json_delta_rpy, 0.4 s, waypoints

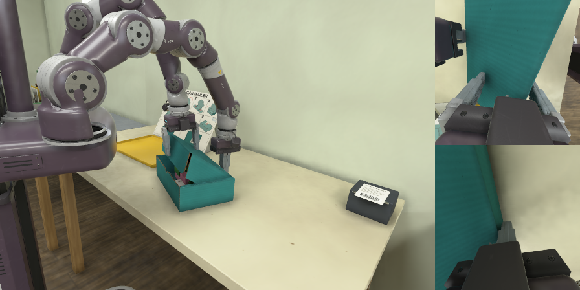R 507 -49 67, 0 -1 -100, 100 0 0, 0. L 372 18 143, 9 0 -100, -100 0 -9, 94. Base. Camera 64 -799 451, 46 83 -32, 88 -46 5

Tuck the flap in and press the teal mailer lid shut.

{"right": {"position": {"x": 0.0, "y": 0.2, "z": -0.1}, "rotation": {"roll": 0.1, "pitch": 0.1, "yaw": 0.1}}, "left": {"position": {"x": 2.9, "y": 0.2, "z": -24.7}, "rotation": {"roll": 0.3, "pitch": -7.2, "yaw": -0.1}}, "base": {"forward": 0.0, "left": 0.1, "turn_left": 0.0}}
